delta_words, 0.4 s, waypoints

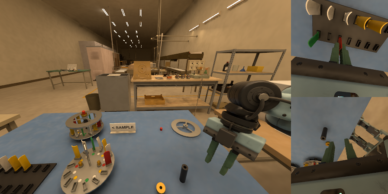R 204 279 195, -24 96 -13, 53 1 -85, 28. L -555 359 198, 0 100 0, 100 0 6, 5. Base. Camera 434, 0 35 94, 100 0 0

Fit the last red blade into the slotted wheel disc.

R right 0 L right 54 up 29 away 15 ccw 23 close 5
